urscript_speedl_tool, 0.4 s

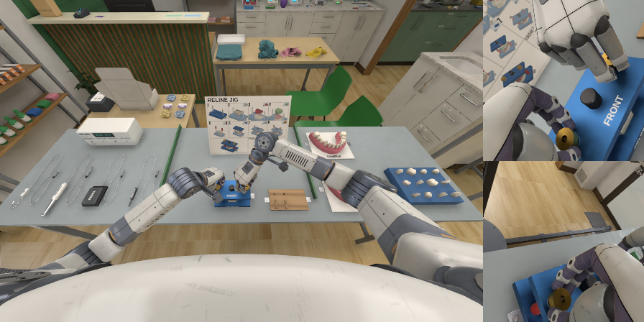R 22 618 308, 1 100 0, -76 1 -65, 19, tips 15 30 124, 24 63 126, 6 65 125, -10 40 62, -21 40 56. L -102 617 305, -1 100 0, -50 0 -86, 19, tips 16 -29 124, 24 -63 125, 6 -64 125, -10 -40 64, -21 -39 58. Base. Head 0 54. Camera 713, 0 81 58, 100 0 0

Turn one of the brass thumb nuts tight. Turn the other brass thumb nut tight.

speedl(in_tool([0.002, 0.002, 0.001, -0.01, 0.00, 2.02]), a=5) # right
rq_move(243) # right
set_thumb([0.000, 0.000, 0.000]) # right
set_index([0.000, 0.000, 0.000]) # right
set_middle([0.000, 0.000, 0.000]) # right
set_ring([0.000, 0.000, -0.004]) # right
set_little([-0.001, 0.000, -0.004]) # right
speedl(in_tool([-0.002, -0.001, 0.001, 0.01, 0.00, 2.01]), a=5) # left
rq_move(245) # left
set_thumb([0.000, -0.003, -0.001]) # left
set_index([-0.002, 0.005, -0.002]) # left
set_middle([0.000, 0.000, 0.000]) # left
set_ring([0.000, 0.000, -0.010]) # left
set_little([0.001, 0.000, -0.008]) # left
set_base([0.000, 0.000, 0.000])
set_head([0.00, 0.00])
